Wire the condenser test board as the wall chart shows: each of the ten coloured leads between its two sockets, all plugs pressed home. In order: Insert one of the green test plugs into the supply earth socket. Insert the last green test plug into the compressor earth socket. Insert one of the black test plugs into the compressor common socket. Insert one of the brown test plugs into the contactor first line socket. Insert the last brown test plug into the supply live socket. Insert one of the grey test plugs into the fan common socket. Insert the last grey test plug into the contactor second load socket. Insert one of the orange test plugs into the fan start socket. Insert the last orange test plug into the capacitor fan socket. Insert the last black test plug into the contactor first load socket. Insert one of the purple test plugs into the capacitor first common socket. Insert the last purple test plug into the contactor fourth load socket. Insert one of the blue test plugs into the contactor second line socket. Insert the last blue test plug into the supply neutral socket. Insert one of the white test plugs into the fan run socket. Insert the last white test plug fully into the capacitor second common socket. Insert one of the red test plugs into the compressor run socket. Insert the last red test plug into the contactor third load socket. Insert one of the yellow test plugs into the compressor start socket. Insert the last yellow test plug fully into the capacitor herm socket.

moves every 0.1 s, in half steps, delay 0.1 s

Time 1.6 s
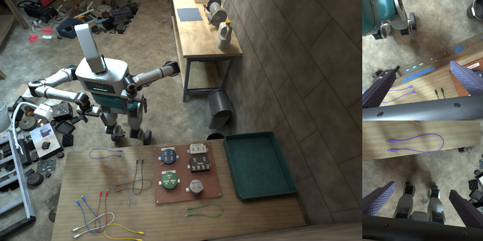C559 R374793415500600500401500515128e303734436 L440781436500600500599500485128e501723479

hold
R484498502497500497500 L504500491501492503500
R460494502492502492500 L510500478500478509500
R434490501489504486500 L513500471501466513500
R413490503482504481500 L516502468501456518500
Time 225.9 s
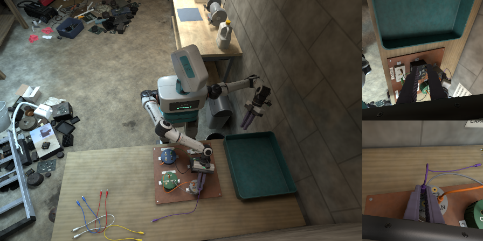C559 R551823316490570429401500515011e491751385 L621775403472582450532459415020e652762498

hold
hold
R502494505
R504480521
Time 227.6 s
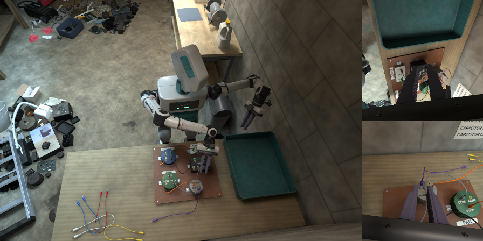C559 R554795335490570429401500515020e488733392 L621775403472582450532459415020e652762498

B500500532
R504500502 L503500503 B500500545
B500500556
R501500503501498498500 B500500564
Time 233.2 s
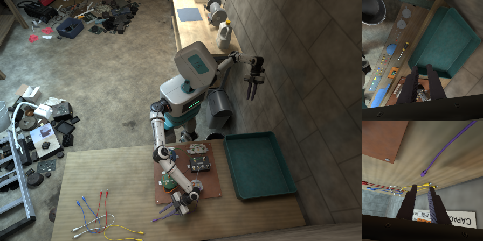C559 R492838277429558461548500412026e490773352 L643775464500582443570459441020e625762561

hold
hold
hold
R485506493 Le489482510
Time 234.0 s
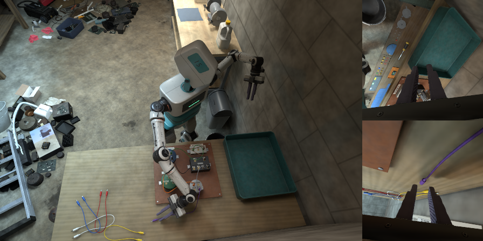C559 R484844273429559462547500412026e489776353 L643775464500582443570459441020e623760563

R479528488
R492520494
R496514498
R500506500
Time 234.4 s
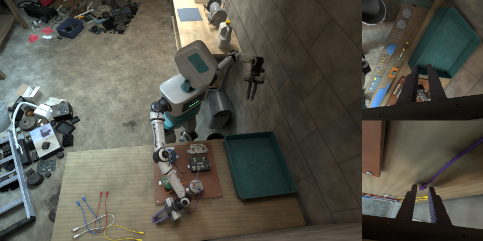C559 R480850271429559462548500412026e489780353 L643775464500582443570459441020e623760563

hold
hold
R500502500500502500474
hold
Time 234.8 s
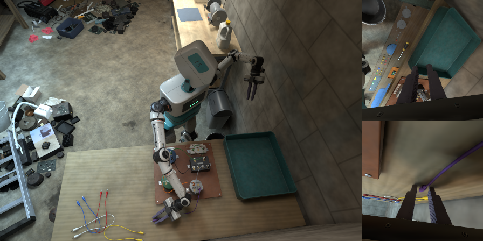C559 R480850271429559462547500412026e489780353 L643775464500582442570459441020e623760563

hold
hold
hold
hold
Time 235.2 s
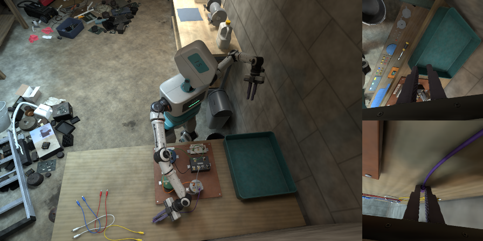C559 R480850271429559462547500412011e490780353 L643775464500582443570459441020e623760563

R498488499
R498462499
R498430499
R500406500500498500500
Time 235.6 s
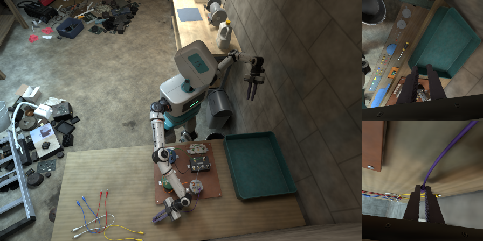C559 R480844271429559462547500412011e488777353 L643775464500582443570459441020e623760563

R500398500508490501500
R498398499522476505500
R498402499529462509500
R497406501533456510500
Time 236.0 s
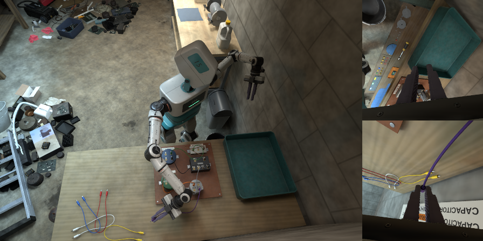C559 R480822270433562459559510420011e478763352 L643775464500582443570459441020e623760563

R497408501536452512500
R500410500536450514500
R505410504533448515500
R511412514530448516500e463456519
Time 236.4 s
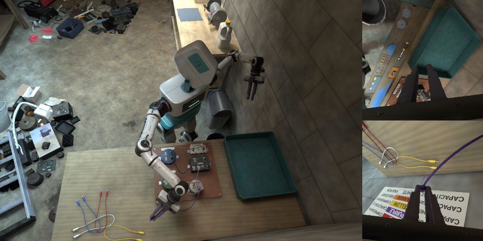C559 R480801271444568452581534453011e465751354 L643775464500582443570459441020e623760563

R524428530529448518500e470460519
R541450551529446519500
R552474565528446521500
R556490571528446521500
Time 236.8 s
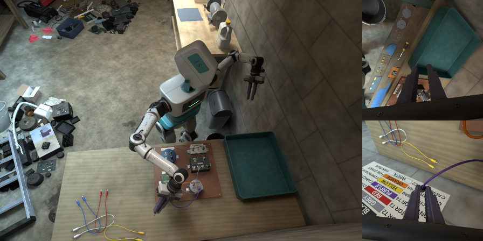C559 R489786282457572446585553504011e455742359 L643775464500582443570459441020e624760562

R559498574527446523500
R559500574524446524500
R560502573524444524500
R560502573524444524500e504482506
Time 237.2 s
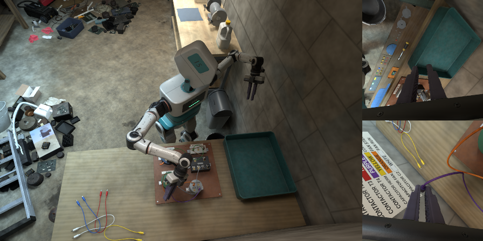C559 R502786298467576443562563548011e453740361 L643775464500582443570459441020e624760562

R561502573522444525500
R561502575518444528500
R561502575517442530500
R561500575517442530500
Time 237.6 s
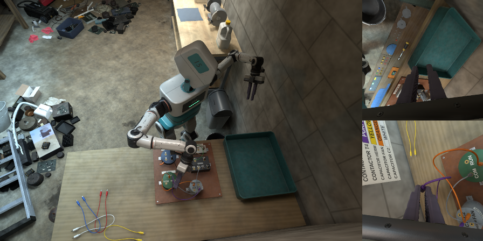C559 R515786315476577441520563575011e456736361 L643775464500582443570459441020e624761562

R561500575517442530500e534474502
R561500575515442531500e540470505
R561502575514444533500e544472504
R561502575512444532500e550474505
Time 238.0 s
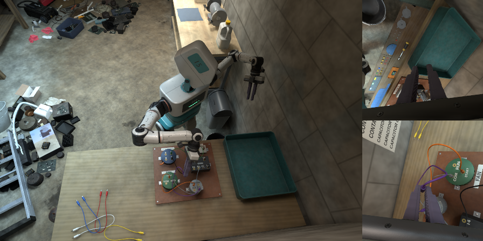C559 R527786330483579441476555580011e462732362 L643775464500582443570459441020e623760562

R561504573512442532500
R560508573511442534500
R553528567511442535500
R543554552508442536500
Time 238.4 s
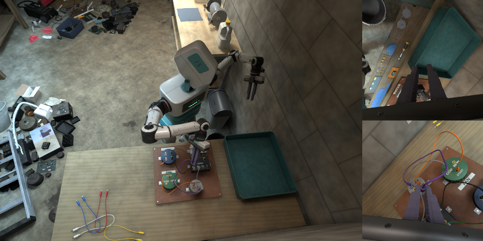C559 R541789348489580441426533559011e478726363 L643775464500582443570459441020e623760562

R527576532508442536500
R512592516508444536500e530526487
R504596506506452531500e524530486
R502594501503464523500e524536485
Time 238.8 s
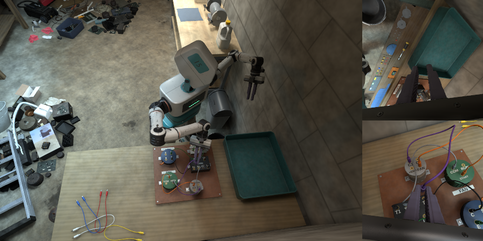C559 R545808353491580441403507523011e487732361 L643775464500582443570459441020e624760562

R500582500502478514500e522536486
R500566500e518530488
R500546500
R502530501
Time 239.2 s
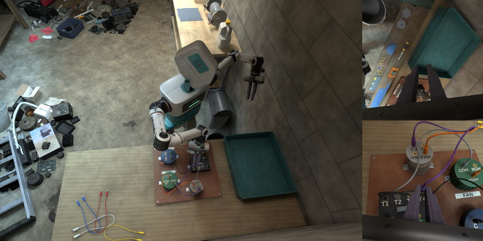C559 R545823352492580441401500513011e491738358 L643774464500582443570459441020e623760562

R500516500
hold
hold
R499500502
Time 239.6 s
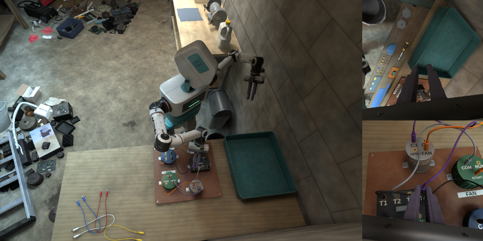C559 R545825352492580441401500513011e492740358 L643775464500582443570459441020e623760562

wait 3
R500502500
R500504500
R499508497
R499508497
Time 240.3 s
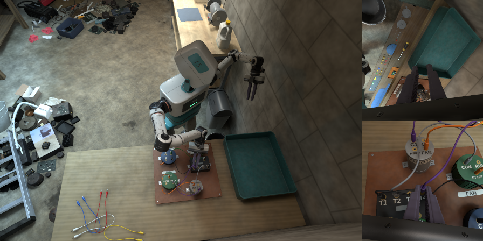C559 R545826353492580441401500513011e492740358 L643775464500582443570459441020e623760562

R498508499
R500508500
R500508500
R500508500
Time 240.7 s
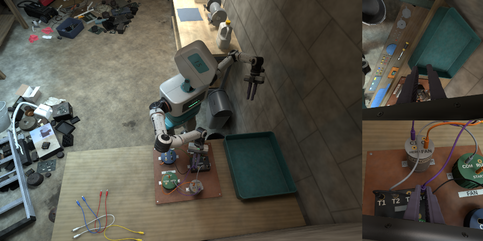C559 R545828352492580441401500514011e492741357 L643775464500582443570459441020e623760562

R500510500
R500512500
R500518500
R500522500
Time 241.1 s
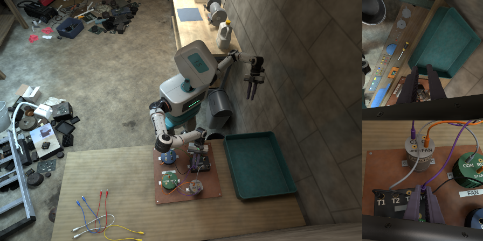C559 R545828352492579440401500514011e493742357 L643774464500582442570459441020e623760563

R499526502
R502522501
R501520503
R501524503
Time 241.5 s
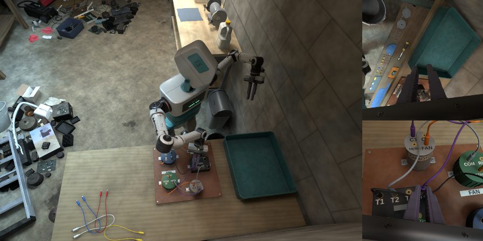C559 R545831353492579439401500514011e495743357 L643774464500582442570459441020e623760562

R501530503504498500500
R500530504
R501530507
R501536507
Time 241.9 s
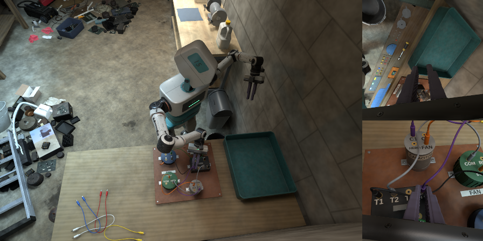C559 R545832353492578438401500514011e496744357 L643774464500582442570459441020e623760563

R502502496500500500500
hold
hold
hold
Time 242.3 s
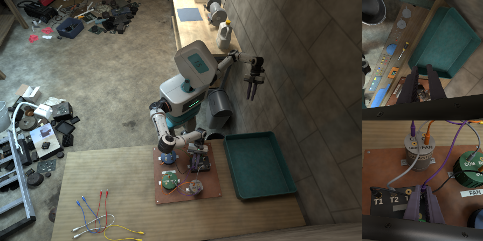C559 R545832353491577437401500514011e497744358 L643775464500582443570459441020e623760562

hold
hold
R500500500500500500500
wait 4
R500500500500500500510
R500500500500500500509
hold
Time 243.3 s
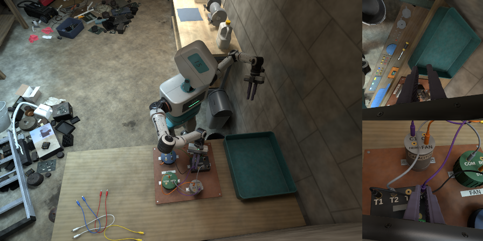C559 R545832352491578438401500514011e496744357 L643774464500582443570459441020e623760562

hold
hold
hold
R501490507
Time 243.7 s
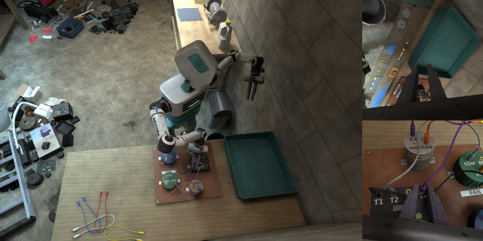C559 R545832353491578437401500514020e496744357 L643774464500582443570459441020e623760562

R505472522
R508450541
R509432554
R509424559501500498500
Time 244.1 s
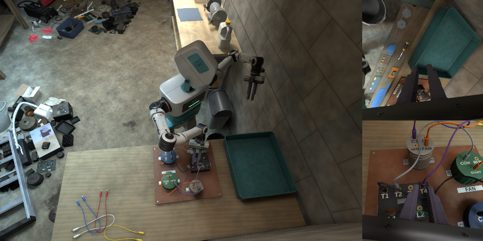C559 R546822361491578437401500514020e499738360 L643775464500582443570459441020e623760562

R508420556502504495500
R505418542510508487500
R501416522519514478500
R499414508524518471500
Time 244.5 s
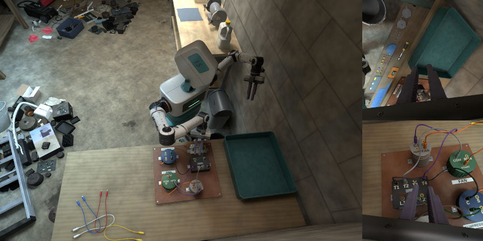C559 R548805370495581442402507518020e497731363 L643775464499582443570459441020e623760562

R497416503525520469500e410482499
R487422499523520469500
R471426491523520469500
R454442480525520469500
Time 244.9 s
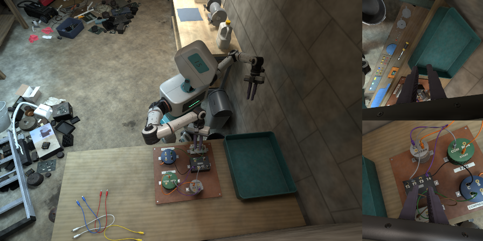C559 R545787370509590458410525535020e477728362 L643775464499582442570459441020e623760562

R439462470525520469500
R430476466523520469500
R426484465523520469500
R424488464523520469500
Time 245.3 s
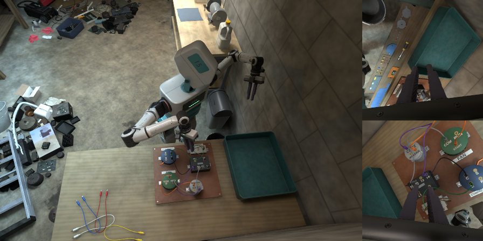C559 R531779364527592473425538554020e449739363 L643774464499582442570459441020e623760562

R424490464525520469500
R427490463525520469500
R427490463523520469500
R431492467520516474500
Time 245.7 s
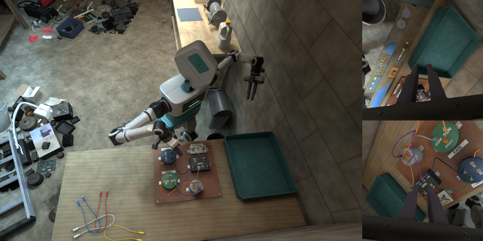C559 R513776354549586485447543573020e421763377 L643774464499582442570459441020e623760563

R441494471515512481500
R461496480509508489500
R484498491504504495500
hold
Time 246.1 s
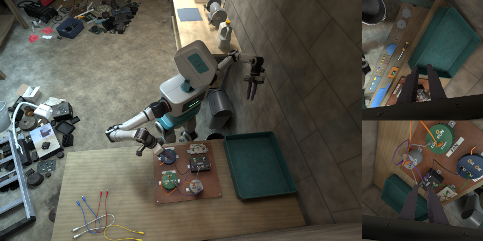C559 R504775350557581489456541580020e415770383 L643774464500582442570459441020e623760562

R500502500
hold
R500500500
B500500502
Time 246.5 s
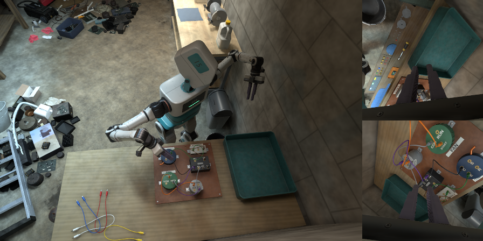C559 R503775350557581489456541580020e415770383 L643774464500582443570459441020e623760562

B500500509
B499500518
B498500527
R502500501 L501500503 B498500536
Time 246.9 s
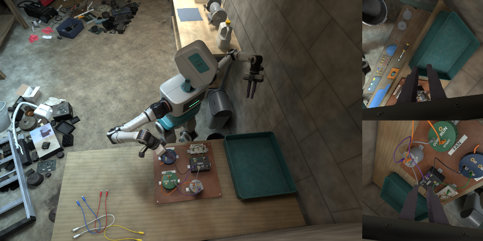C559 R510775350558581492452541578020e420770379 L644775471503582443573459445020e619760568

B498500544
B497500551
B497500558
L499500502 B497500564
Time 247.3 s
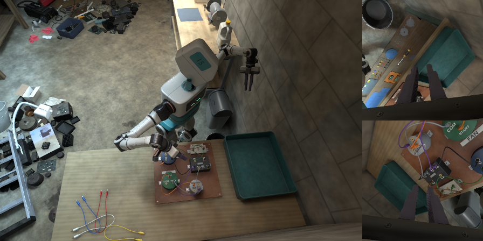C559 R529775351558581501441541569020e436770365 L642775492512582444581459457020e602760584

R502500501 L499500502 B496500569
B496499573
B496499577
B496500578
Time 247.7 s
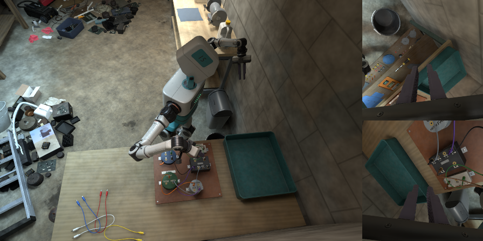C559 R553775357557581512428541556020e454770354 L636775517522582447587459474020e582760598

B496500579
B496500578
B496500577
B496500574
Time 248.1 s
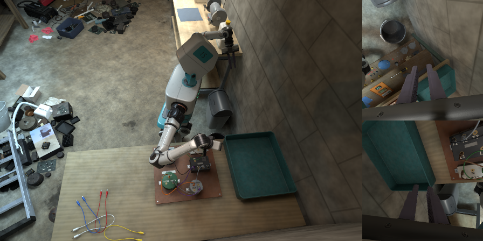C559 R579775371552582526417541537020e485770344 L621774546535582454591459496020e549760611

B496499571
B497499566
B497500560
B497500553
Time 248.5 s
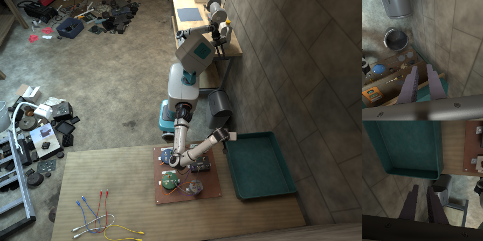C559 R599775388545581536411541519020e514770341 L603774568544582462590459516020e518760616

B498500546
L501500498 B498500539
R499500497 B499500530
B499500521
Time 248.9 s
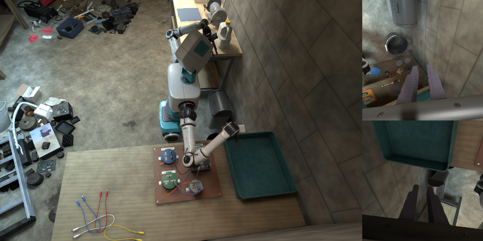C559 R610775401540582542409541506020e533770343 L589775579548582469587459528020e496760615

B499500512
R499500497 L501500498 B498500504
B494500500
B486500499
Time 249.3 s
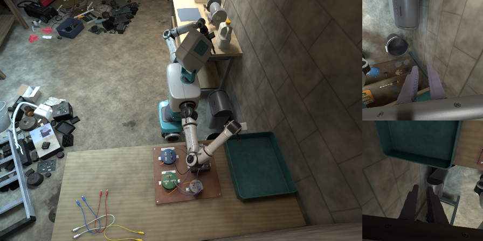C559 R612775403538582543409541503020e538770344 L585775581549582470586459530020e490760615

B476500499
B468500499
B461500499
B454500499
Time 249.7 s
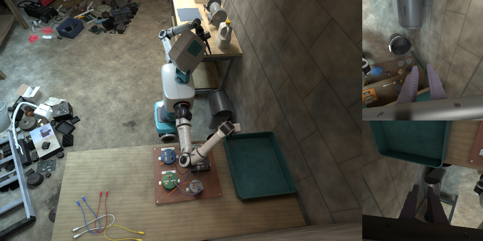C559 R600775401539581543409541504020e528770343 L574775580549582470586459530020e482760614

B448500499
B443500498
B438500498
R500500500 B435500498
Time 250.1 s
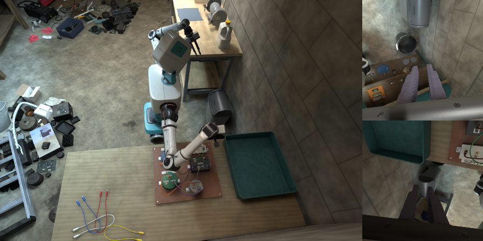C559 R572775397539581543409541504020e498770338 L547775575549582470586459529020e453760609

B433500498
B432500498
B432500498
B434500498
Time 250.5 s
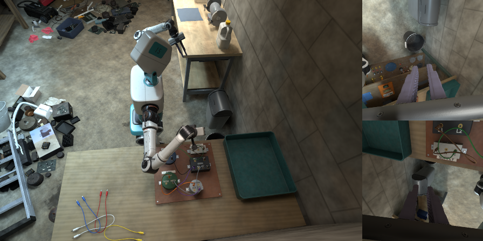C559 R541775392539581543409541505020e467770334 L518775571549582470587459529020e423760605

B436500498
B439500498
B443500499
B448500499
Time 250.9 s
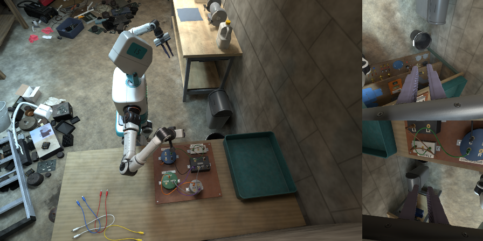C559 R516775388540581543409541505020e445770331 L494774567549582469587459529020e403760603

B454500499
B461501499
B469501499
B476500499
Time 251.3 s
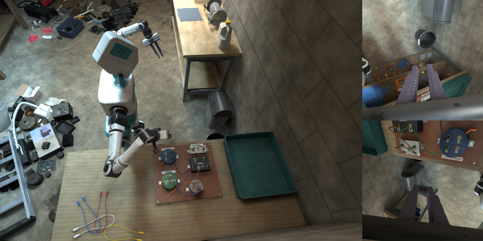C559 R495775386540581542409542506020e420770328 L473774564549582469587459528020e379760600

B485499499
B493500500
hold
hold
